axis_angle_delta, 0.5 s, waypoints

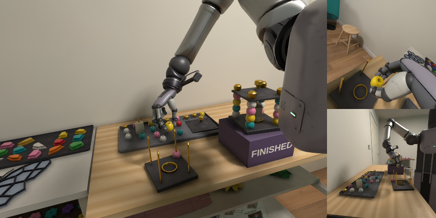R 368 -201 980, -22 25 -94, 75 66 0, 21, tips 13 22 104, 20 55 105, 5 56 105, -8 35 47. Base. Camera 255 316 1239, 22 -91 -36, -98 -20 -9

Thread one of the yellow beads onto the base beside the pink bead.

position: -6.0 3.5 -0.9; rotation: 0.02 0.10 0.99 5.8; gripper: 0.6; thumb: 0.1 1.2 -0.3; index: -0.1 -0.7 -0.2; middle: 0.0 -0.6 -0.2; ring: 0.0 0.1 0.0
base: 0.0 0.0 0.0
